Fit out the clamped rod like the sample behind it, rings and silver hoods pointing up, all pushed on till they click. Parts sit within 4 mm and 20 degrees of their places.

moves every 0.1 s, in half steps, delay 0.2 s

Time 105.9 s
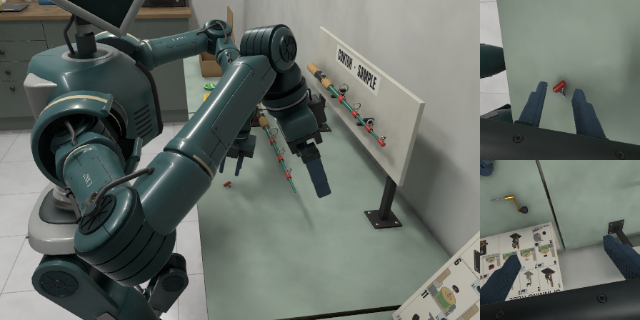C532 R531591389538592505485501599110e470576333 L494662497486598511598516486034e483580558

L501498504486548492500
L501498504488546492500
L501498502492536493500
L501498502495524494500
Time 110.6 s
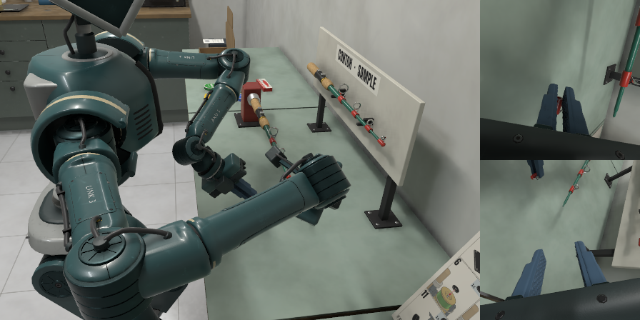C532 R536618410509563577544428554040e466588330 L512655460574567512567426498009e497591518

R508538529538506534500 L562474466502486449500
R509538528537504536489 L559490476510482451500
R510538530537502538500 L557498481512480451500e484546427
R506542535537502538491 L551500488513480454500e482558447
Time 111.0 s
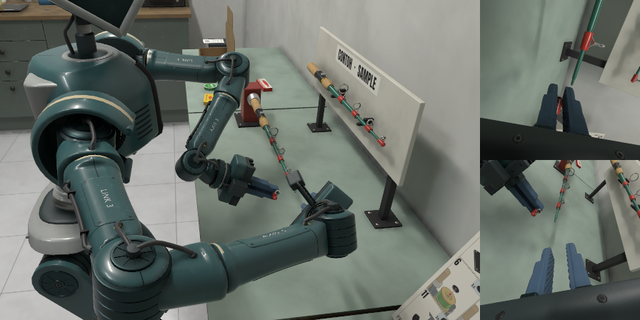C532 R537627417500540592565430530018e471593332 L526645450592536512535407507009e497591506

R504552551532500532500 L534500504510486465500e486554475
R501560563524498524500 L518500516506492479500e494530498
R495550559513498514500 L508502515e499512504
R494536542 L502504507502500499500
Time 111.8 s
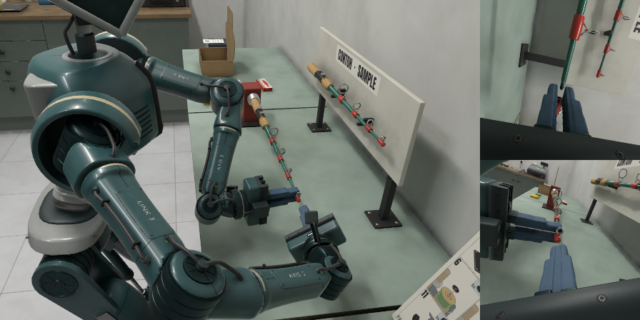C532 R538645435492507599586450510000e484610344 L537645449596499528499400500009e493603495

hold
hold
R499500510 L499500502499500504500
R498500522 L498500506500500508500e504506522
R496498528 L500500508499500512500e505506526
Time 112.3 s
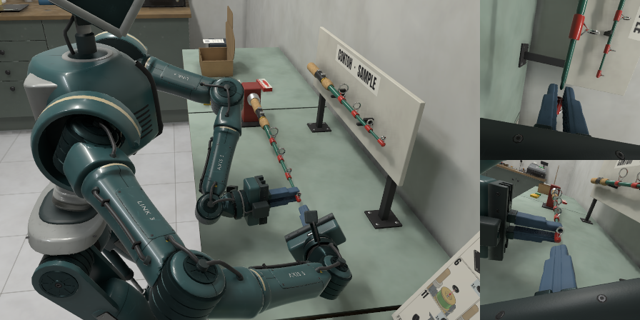C532 R538645435492507599586450511000e484610344 L537645449596499528499400500009e493603495

R497498526 L499500510499500510500e504504522
R497500524 L499500510498500506500
R496500522 L499502510
R498500514 L499500510
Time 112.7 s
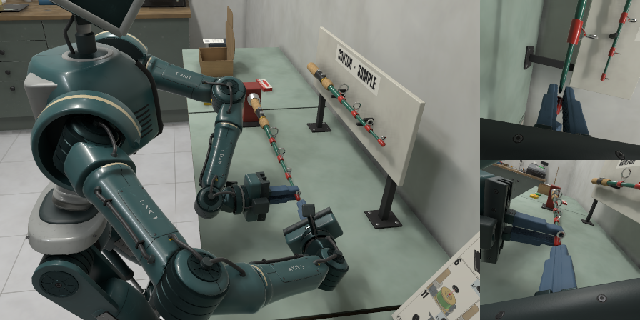C532 R537645440492507599586450511000e485610346 L537645451596506528506400501009e494604499

L497500512
hold
hold
hold
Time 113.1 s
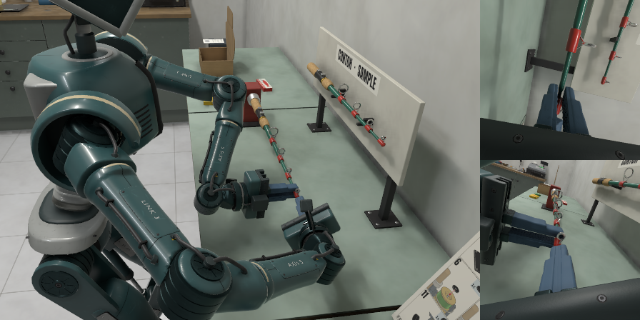C532 R537645443492507599586450511000e486611347 L537645453596507528507400502009e494604502

hold
hold
hold
L499500498
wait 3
R497500512 L497500503
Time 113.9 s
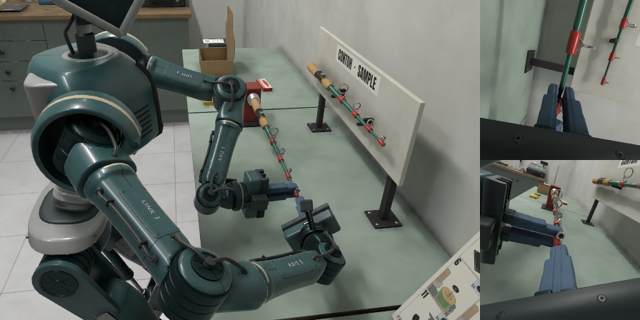C532 R537645443492507599586450511000e486611347 L537645453596507528507400502009e494604502

R496500522 L498500508
R495500530e510500509 L497500510
R497500530e510498509 L497498510
R496500534e511502512 L497498510
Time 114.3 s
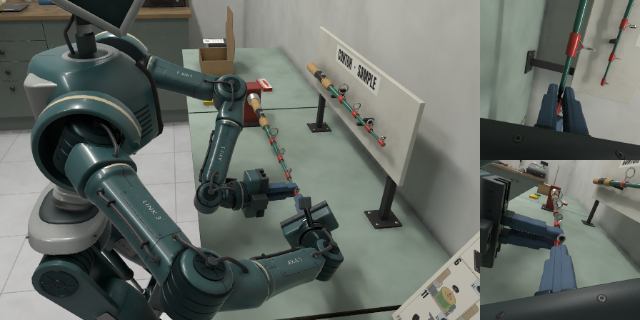C532 R536645446492507599586450511000e486611347 L536645454596507528507400502009e495604502

R492498541 L496498507
R492498541 L495498511500500500500
L495498511
hold
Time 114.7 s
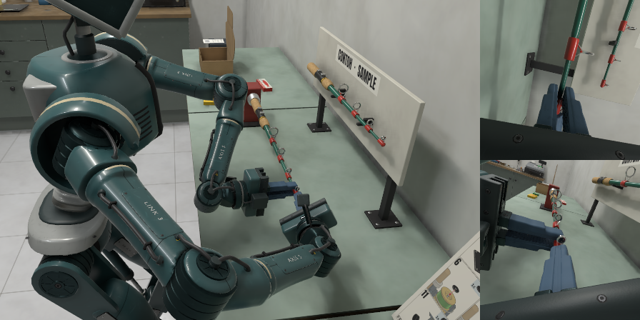C532 R537645448493507599586450510000e488611348 L536645455596507528507400501009e495604504

L495500511
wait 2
R490500547
R490500555
hold
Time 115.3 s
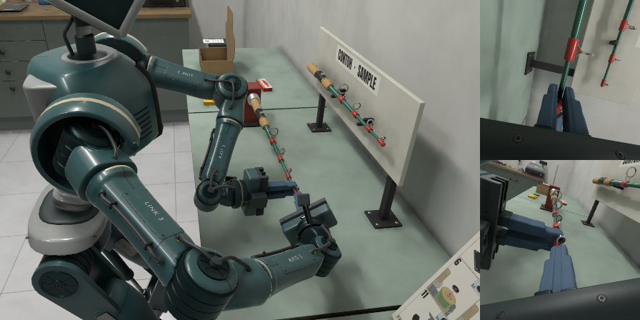C532 R537645448493507599586450510000e488611348 L536645455596507527507400501009e495603505

hold
R493498531
R496498505 L495500511
R499498483500500500500 L498500501
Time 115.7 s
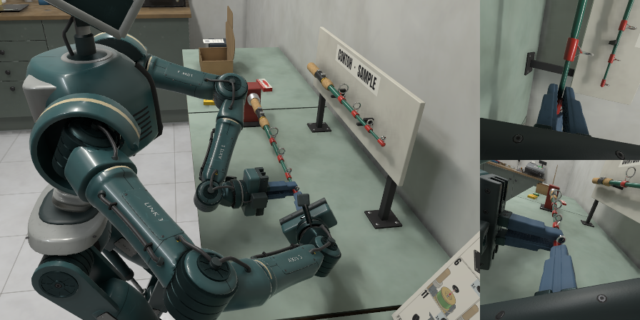C532 R537645448493507599586450510000e488611348 L536645455596507527507400501009e495603505

R503500468 L500500494
R505500470 L500500494
L500500494
hold
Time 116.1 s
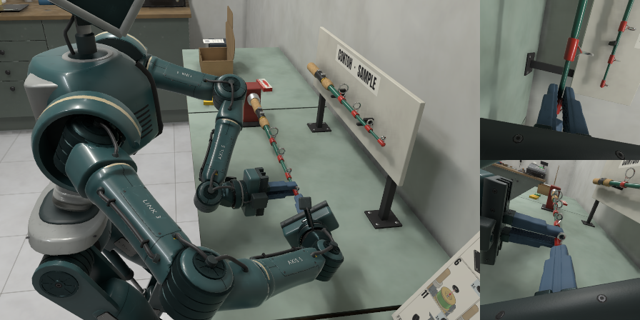C532 R537645444492507599586450510000e487611347 L536645455596507529507400501009e495604504

hold
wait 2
R501502496
R500502494
hold
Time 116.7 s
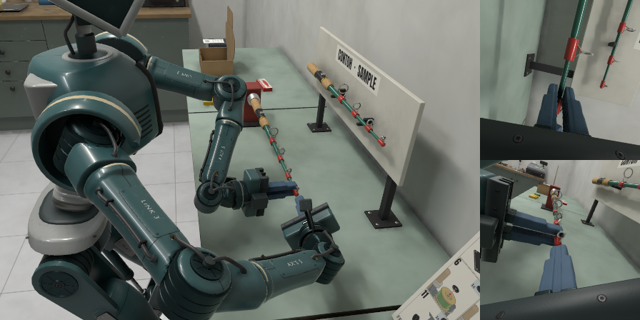C532 R537645443492507599586450510000e486611346 L536645455595507530507400501009e495604503

R501500498
hold
hold
R496490486500500500513 L499500489500504500515
R492480477500500500528 L497500489500504500524
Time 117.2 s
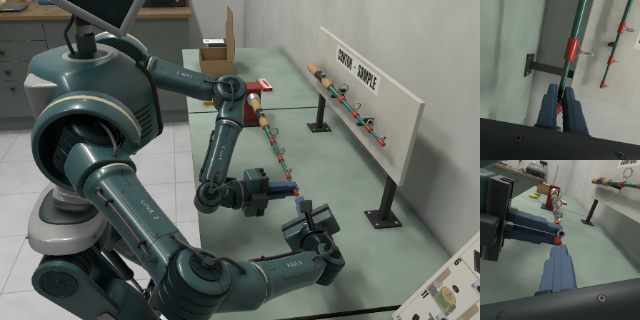C532 R537645442493507599586450510000e486611346 L536645455595507530507400501009e495604503

R491476472 L483498487499502502500e500478479
R490476478 L466496488e499434448
R488476476500500500524e486480483 L457492481497500510511e499436448
R489474472 L453490468494498527500e498478485
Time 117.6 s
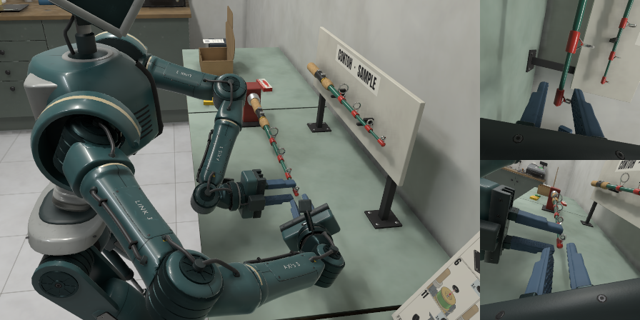C532 R535641438493507599586450510024e483608343 L534645452596508527508400502033e495602501

R489474472500500500518 L455488456488498542510
R488478476 L460486453487500546500
R493482481 L465488456488500540503
R496490491 L474490467491500531500
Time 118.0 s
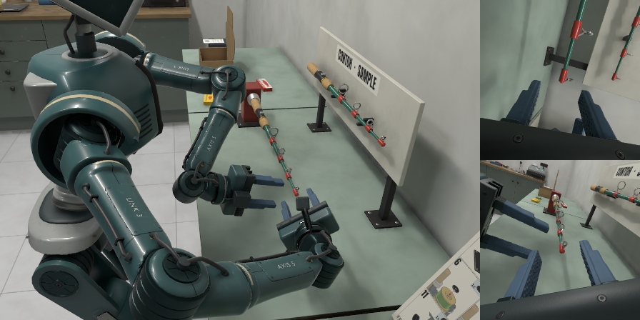C532 R533635432493508599586450510055e479604339 L524642445591531527530405508052e494595495

L485494479494500519500
hold
L499500498
hold
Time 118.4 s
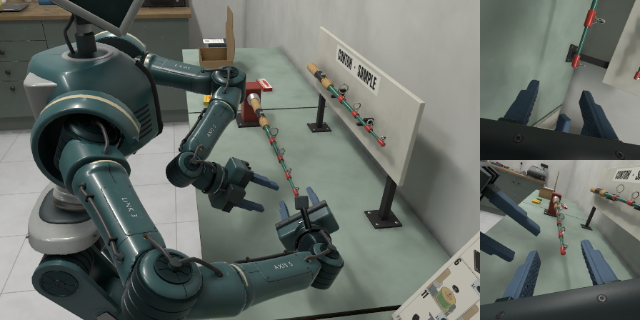C532 R532634430493507599586450510055e477603337 L519640438583550524548414513055e494595495

hold
hold
hold
R501500502 L501500502
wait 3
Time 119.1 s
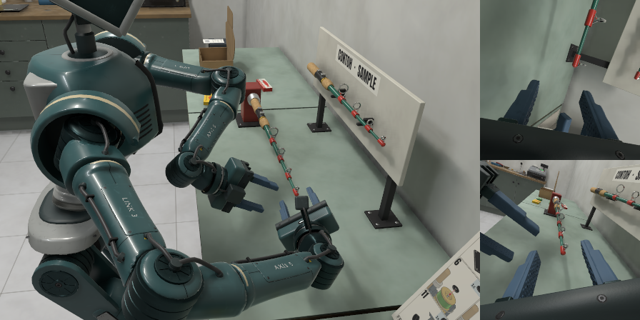C532 R532634430493507599586450510055e477603337 L519641438583550524548413513055e494595495

hold
hold
hold
hold
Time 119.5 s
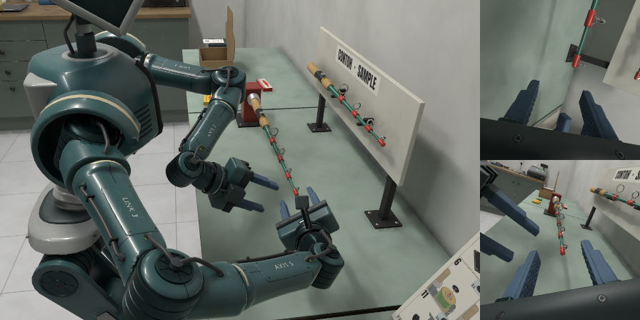C532 R532634430493507599586450510055e477603337 L519641439583550524548413513055e494595495

hold
hold
hold
hold
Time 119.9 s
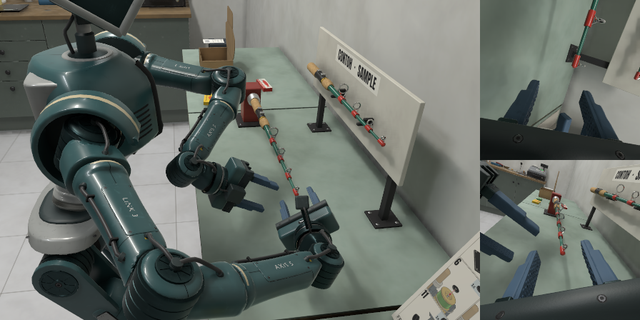C532 R532634430493507599586450510055e477603337 L519641439583550524548413513055e494595495

done
